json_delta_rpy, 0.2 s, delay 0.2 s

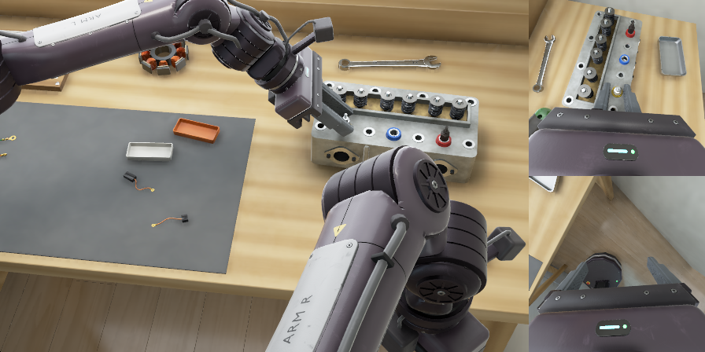R 565 -241 166, 0 0 -100, 0 -100 0, 110. L 778 106 82, 51 -43 -74, -65 -76 0, 24. Camera 286 -410 875, 34 51 -79, 80 -60 -4

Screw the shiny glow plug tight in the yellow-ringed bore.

{"right": {"position": {"x": -0.4, "y": -0.1, "z": 0.2}}, "left": {"position": {"x": -0.6, "y": 0.2, "z": -0.6}, "rotation": {"roll": 0.1, "pitch": 0.2, "yaw": 17.4}}}
